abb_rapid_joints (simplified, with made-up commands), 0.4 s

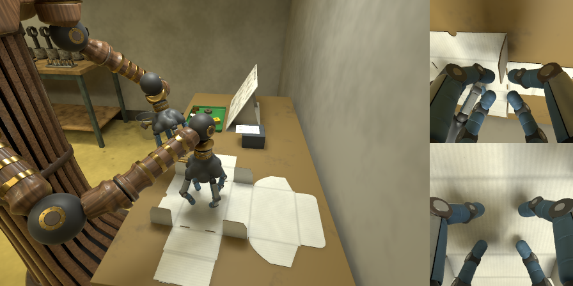R joints 22 50 -72 92 48 -105 13, 666 -7 36, 0 -1 -100, 71 70 -1, 80, tips 0 -49 179, 49 0 179, 0 50 179, -49 0 179. L joints 64 50 -99 139 38 -95 20, 537 123 117, 38 -18 -91, -61 69 -39, 34, tips 0 27 178, 27 0 177, 0 -26 177, -27 0 177. Torso joints 344. Base. Camera 831 -591 659, -18 82 -55, 98 21 -1
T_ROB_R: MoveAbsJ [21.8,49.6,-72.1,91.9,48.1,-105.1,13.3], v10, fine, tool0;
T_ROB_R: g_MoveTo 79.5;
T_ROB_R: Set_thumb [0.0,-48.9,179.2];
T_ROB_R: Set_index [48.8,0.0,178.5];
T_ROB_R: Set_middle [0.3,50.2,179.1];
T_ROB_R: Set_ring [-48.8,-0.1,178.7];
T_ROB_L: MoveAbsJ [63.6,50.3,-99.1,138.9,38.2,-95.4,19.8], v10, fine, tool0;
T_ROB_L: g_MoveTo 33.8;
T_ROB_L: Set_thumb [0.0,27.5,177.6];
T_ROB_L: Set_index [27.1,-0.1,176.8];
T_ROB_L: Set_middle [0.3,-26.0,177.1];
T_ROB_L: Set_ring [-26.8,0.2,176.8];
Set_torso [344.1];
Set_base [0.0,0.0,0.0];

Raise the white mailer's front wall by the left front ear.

T_ROB_R: MoveAbsJ [22.1,49.4,-72.0,92.0,48.0,-104.8,13.0], v10, fine, tool0;
T_ROB_R: g_MoveTo 79.4;
T_ROB_R: Set_thumb [0.0,-48.5,178.7];
T_ROB_R: Set_index [48.5,0.0,178.6];
T_ROB_R: Set_middle [0.3,49.7,179.0];
T_ROB_R: Set_ring [-48.6,-0.1,178.8];
T_ROB_L: MoveAbsJ [64.3,50.4,-101.6,138.2,36.4,-96.0,19.8], v50, fine, tool0;
T_ROB_L: g_MoveTo 39.5;
T_ROB_L: Set_thumb [0.0,30.0,178.9];
T_ROB_L: Set_index [30.0,-0.1,178.5];
T_ROB_L: Set_middle [0.3,-29.9,178.8];
T_ROB_L: Set_ring [-30.1,0.2,178.4];
Set_base [0.0,-0.1,0.0];
